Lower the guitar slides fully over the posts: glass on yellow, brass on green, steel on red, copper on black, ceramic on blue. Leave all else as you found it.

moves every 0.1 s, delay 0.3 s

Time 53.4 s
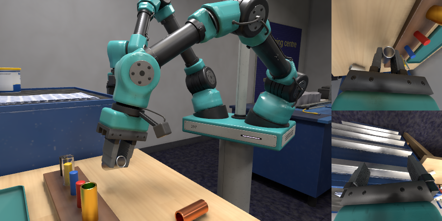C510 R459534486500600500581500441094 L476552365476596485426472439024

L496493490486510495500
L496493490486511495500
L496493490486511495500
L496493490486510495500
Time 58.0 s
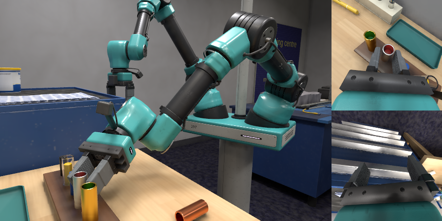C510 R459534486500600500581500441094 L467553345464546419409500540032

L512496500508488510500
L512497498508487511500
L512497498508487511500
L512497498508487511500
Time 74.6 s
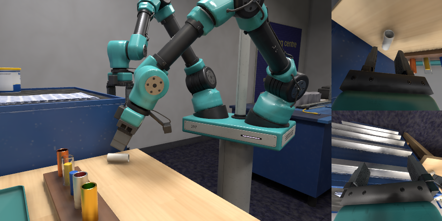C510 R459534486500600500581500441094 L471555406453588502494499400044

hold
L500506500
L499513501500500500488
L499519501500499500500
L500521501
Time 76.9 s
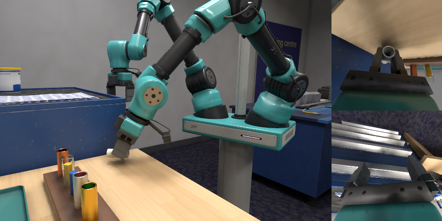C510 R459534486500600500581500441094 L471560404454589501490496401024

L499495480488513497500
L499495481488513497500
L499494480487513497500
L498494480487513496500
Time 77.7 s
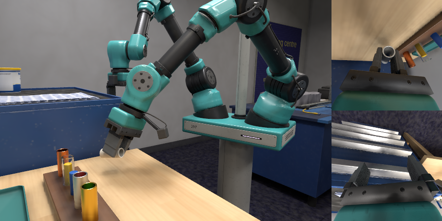C510 R459534486500600500581500441094 L470555387460590484452464420024

L498493482487513496500
L497493483487512496500
L497494484487512496500
L497493484487512495500
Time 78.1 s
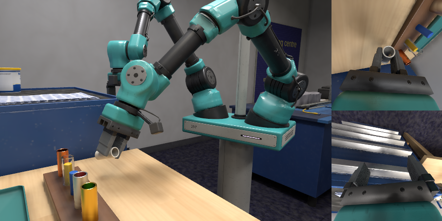C510 R459534486500600500581500441094 L469552380461588475436454439024

L497493484487512495500
L496494485487511496500
L497494485487511496500
L496493487487512495500
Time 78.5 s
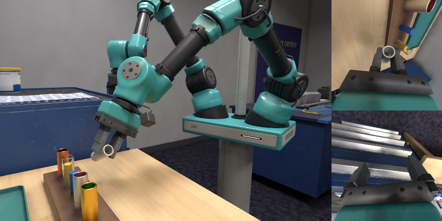C510 R459534486500600500581500441094 L467549373461585464423449462024

L496493487486512495500
L496494487486511495500
L497494487487511495500
L496493489487511495500
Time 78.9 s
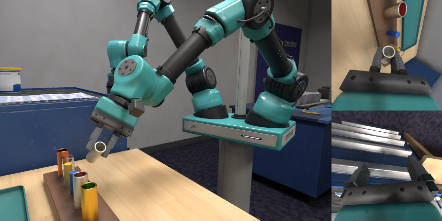C510 R459534486500600500581500441094 L466546366460580455415449487024

L496493489486511495500
L496494490486511494500
L496495491487511494500
L496495492487511495500
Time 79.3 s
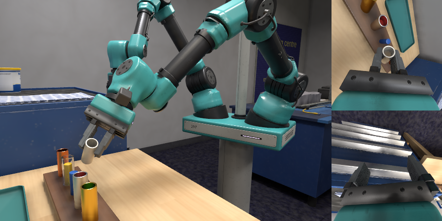C510 R459534486500600500581500441094 L464544361457572446411456512024

L496495492486511495500
L496495493486510495500
L496496494486510494500
L496496494486511494500
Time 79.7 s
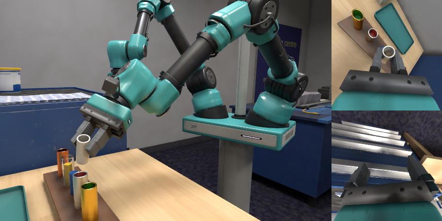C510 R459534486500600500581500441094 L462541357453564439412469535024

L496497495487510495500
L497498496487510495500
L497500497488509495500
L498504498492506497500
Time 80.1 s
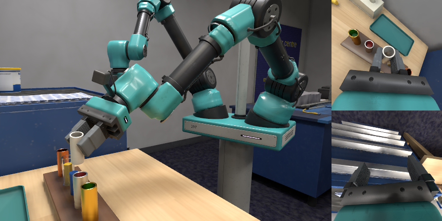C510 R459534486500600500581500441094 L460539354448554434417486554024

L498507499496503499500
L499506500
L500503500
hold
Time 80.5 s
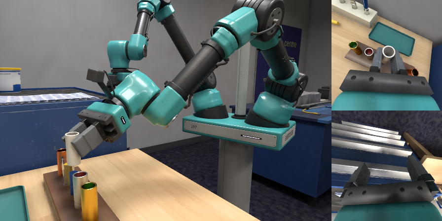C510 R459534486500600500581500441094 L459540353444547432423499564024

hold
hold
L500502500499500500500
L500504500
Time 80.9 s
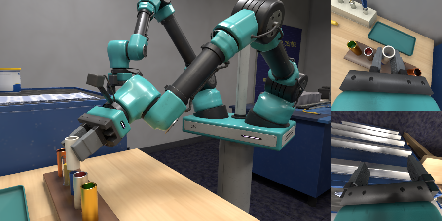C510 R459534486500600500581500441094 L459542353443547432423499564024

L500508500
L500512500
L500517500
L500521500
L500521500
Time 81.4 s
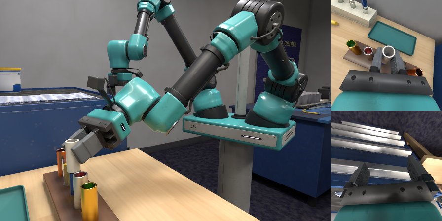C510 R459534486500600500581500441094 L459544353443546432423500564024

L500517500
L500512500
L500506500
L500502500
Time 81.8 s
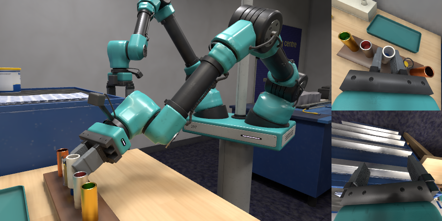C510 R459534486500600500581500441094 L459553353443546432423500564024

hold
hold
L500501500500500500510
L500501500500500500508
hold
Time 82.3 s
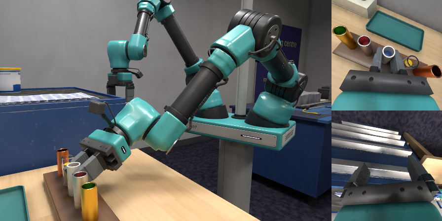C510 R459534486500600500581500441094 L459555353443546432423500564024

hold
L502498502
L505494507
L511487514
L519481521
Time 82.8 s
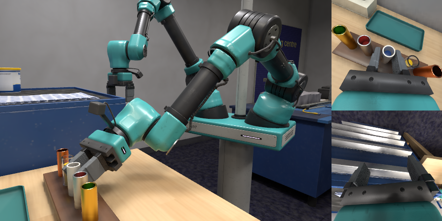C510 R459534486500600500581500441094 L459555353443546432423500564032

L526476527
L530475530
L533473532
L534473533
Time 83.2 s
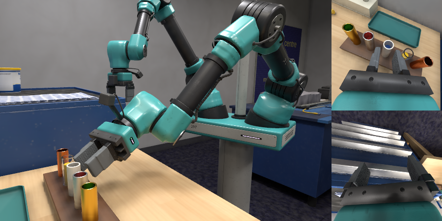C510 R459534486500600500581500441094 L466549361443546432423500564032

L530475529
L523481522
L514489514
L506496506
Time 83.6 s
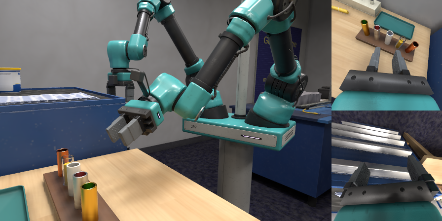C510 R459534486500600500581500441094 L481537374443546432423500564032

hold
hold
hold
hold
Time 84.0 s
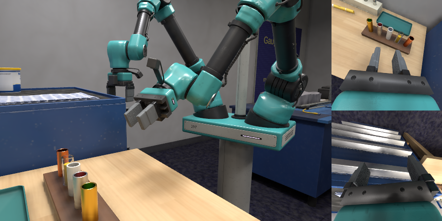C510 R459534486500600500581500441094 L486533379443546432423500564032

hold
hold
hold
hold
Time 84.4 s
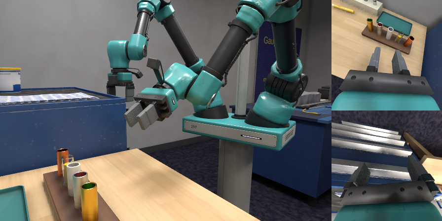C510 R459534486500600500581500441094 L486533379443546432423500564032

hold
hold
hold
hold
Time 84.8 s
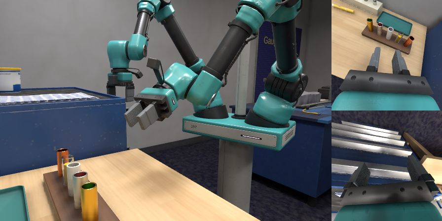C510 R459534486500600500581500441094 L486533379443546432423500564032

done
